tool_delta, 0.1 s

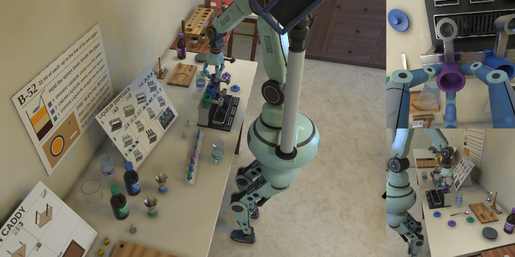R 115 938 1405, 1 100 -1, -77 0 -64, 36, tips 0 -26 146, 23 13 146, -23 14 146. Base. Camera 1094, 0 68 73, 100 0 0

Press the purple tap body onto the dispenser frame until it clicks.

R500500507500500500485t500530484i462479473m534478475 B500500500
